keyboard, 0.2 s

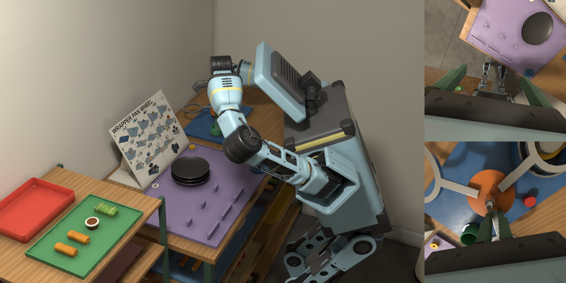R 58 1268 2317, 0 100 0, 82 0 58, 13. L 29 927 1603, 0 100 0, 10 0 99, 110. Base. Camera 2193, 0 54 84, 100 0 0

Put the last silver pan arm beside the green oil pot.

R> f6 x13
